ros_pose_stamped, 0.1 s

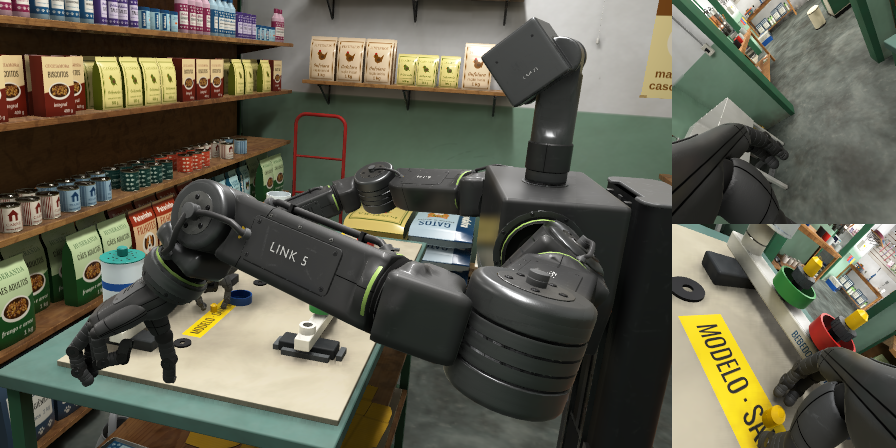R 690 -274 29, 0 0 -100, 96 29 0, 32, tips 13 17 104, 20 62 105, 5 62 105, -9 34 55, -18 33 50. L 529 409 265, 0 0 -100, -98 -21 0, 69, tips 13 2 105, 20 -80 105, 5 -80 105, -8 -33 55, -18 -33 50. Base. Camera 243 923 598, 14 -95 -28, -99 -16 5
right_pose: {position: {x: 0.6896, y: -0.2737, z: 0.0293}, orientation: {x: -0.596, y: -0.803, z: -0.001, w: 0.000}}
right_gripper: {position: 0.0319}
right_thumb: {thumb_x: 0.0126, thumb_y: 0.0172, thumb_z: 0.1042}
right_index: {index_x: 0.0199, index_y: 0.0615, index_z: 0.1050}
right_middle: {middle_x: 0.0050, middle_y: 0.0618, middle_z: 0.1049}
right_ring: {ring_x: -0.0086, ring_y: 0.0336, ring_z: 0.0553}
right_little: {little_x: -0.0176, little_y: 0.0325, little_z: 0.0501}
left_pose: {position: {x: 0.5289, y: 0.4091, z: 0.2647}, orientation: {x: 0.777, y: -0.630, z: 0.002, w: 0.000}}
left_gripper: {position: 0.0692}
left_thumb: {thumb_x: 0.0131, thumb_y: 0.0018, thumb_z: 0.1045}
left_index: {index_x: 0.0201, index_y: -0.0801, index_z: 0.1052}
left_middle: {middle_x: 0.0051, middle_y: -0.0798, middle_z: 0.1053}
left_ring: {ring_x: -0.0080, ring_y: -0.0334, ring_z: 0.0555}
left_little: {little_x: -0.0177, little_y: -0.0326, little_z: 0.0499}
base: {forward: 0.0000, left: 0.0000, turn_left: 0.000}

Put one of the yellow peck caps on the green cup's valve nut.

right_pose: {position: {x: 0.6897, y: -0.2731, z: 0.0294}, orientation: {x: -0.596, y: -0.803, z: -0.001, w: 0.000}}
right_gripper: {position: 0.0244}
right_thumb: {thumb_x: 0.0126, thumb_y: 0.0222, thumb_z: 0.1042}
right_index: {index_x: 0.0199, index_y: 0.0575, index_z: 0.1050}
right_middle: {middle_x: 0.0050, middle_y: 0.0578, middle_z: 0.1049}
right_ring: {ring_x: -0.0087, ring_y: 0.0345, ring_z: 0.0545}
right_little: {little_x: -0.0180, little_y: 0.0325, little_z: 0.0503}
left_pose: {position: {x: 0.5290, y: 0.4091, z: 0.2647}, orientation: {x: 0.777, y: -0.630, z: 0.002, w: 0.000}}
left_gripper: {position: 0.0690}
left_thumb: {thumb_x: 0.0131, thumb_y: 0.0011, thumb_z: 0.1045}
left_index: {index_x: 0.0200, index_y: -0.0796, index_z: 0.1051}
left_ring: {ring_x: -0.0081, ring_y: -0.0341, ring_z: 0.0548}
left_little: {little_x: -0.0175, little_y: -0.0326, little_z: 0.0500}
base: {forward: 0.0000, left: -0.0001, turn_left: 0.000}
